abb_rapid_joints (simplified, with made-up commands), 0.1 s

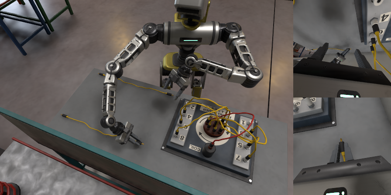R joints 69 43 -88 47 135 -64 89, 575 -274 56, 18 68 -71, 97 -25 0, 15. L joints 82 13 -86 123 56 -77 57, 336 -101 199, 34 -46 -82, 81 59 1, 84. Torso joints 446. Base. Camera 985 -142 1033, -59 -9 -80, -7 100 -5
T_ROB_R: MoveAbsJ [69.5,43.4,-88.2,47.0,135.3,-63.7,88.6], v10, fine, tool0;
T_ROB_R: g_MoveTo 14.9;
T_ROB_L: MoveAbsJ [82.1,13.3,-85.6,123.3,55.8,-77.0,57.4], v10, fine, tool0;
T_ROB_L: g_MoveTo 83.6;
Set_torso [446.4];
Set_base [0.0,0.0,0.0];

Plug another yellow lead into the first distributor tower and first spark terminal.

T_ROB_R: MoveAbsJ [79.9,42.7,-92.9,46.1,127.9,-76.1,87.8], v500, fine, tool0;
T_ROB_R: g_MoveTo 0.0;
T_ROB_L: MoveAbsJ [82.0,13.3,-85.8,123.3,55.7,-77.0,57.5], v10, fine, tool0;
Set_torso [447.3];
Set_base [-0.1,0.0,0.0];
